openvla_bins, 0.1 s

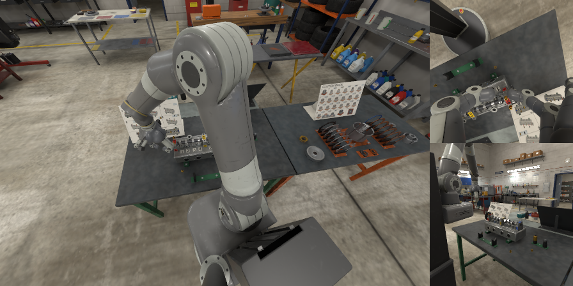R -277 29 743, 0 57 82, -96 -24 16, 21, tips 0 -24 158, 30 124 157, 0 21 160, -30 125 157. Base. Head -26 55. Camera 960, 0 -58 -82

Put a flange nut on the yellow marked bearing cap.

128 128 128 128 128 128 36 128 128 128 128 128 128 128 128 128 128 128 128 128 128 127 128 128
